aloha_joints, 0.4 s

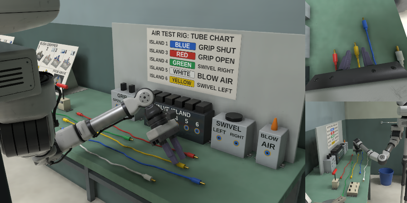R joints -67 54 75 114 92 89 42, 689 -47 31, 5 -61 -79, -100 -9 1, 32. Torso joints 610. Base. Camera 16 -583 521, 68 66 -33, 69 -72 -1
[-1.161, 0.947, 1.308, 1.993, 1.607, 1.551, 0.741, 0.29, 0.610, 0.000, 0.000, 0.000]

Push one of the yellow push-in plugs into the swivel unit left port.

[-1.161, 0.934, 1.327, 1.990, 1.626, 1.538, 0.747, 0.29, 0.610, 0.000, 0.000, 0.000]
